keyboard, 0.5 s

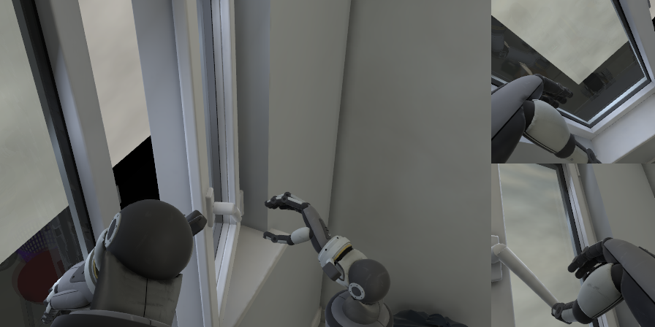R 35 658 723, -94 20 28, 9 -64 76, 44, tips 13 11 104, 18 67 105, 3 67 105, -10 68 102, -23 70 91. L -169 501 386, 0 100 0, 89 0 -45, 81, tips 13 10 103, 18 -89 104, 3 -89 105, -11 -90 102, -24 -88 86. Camera 2116, -1 59 81, 100 2 0

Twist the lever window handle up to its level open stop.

R> a43 f6 w13
